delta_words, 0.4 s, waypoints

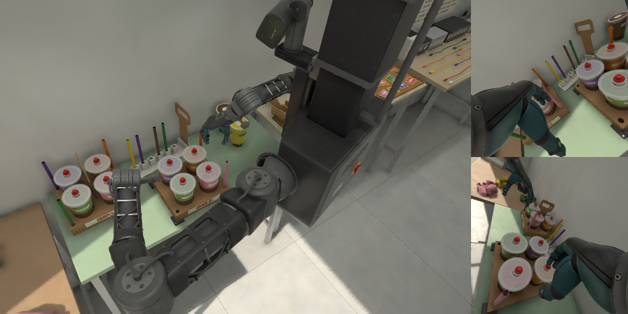R -23 894 887, 0 100 2, -100 0 8, 47, tips 15 18 125, 21 80 125, 4 81 125, -12 81 122. L -296 929 657, 0 100 0, 48 0 -88, 89, tips 14 5 124, 24 -98 126, 6 -99 125, -10 -40 66. Base. Camera 1151, 4 74 67, 100 -6 0

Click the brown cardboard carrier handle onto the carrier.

R left 55 up 7 away 72 ccw 18 close 8t500504499i499493500m500494500r500490500 L right 0t500500500m500500500r500499499 B500500500
